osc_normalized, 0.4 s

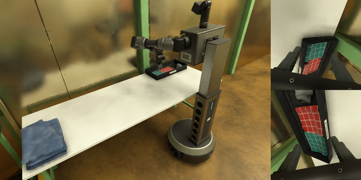R 417 -208 220, 57 20 -79, -81 1 -58, 70. L 419 208 219, 58 -17 -80, 81 -1 59, 70. Base. Camera -834 1201 964, 73 -42 -54, -53 -84 -7

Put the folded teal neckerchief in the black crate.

done
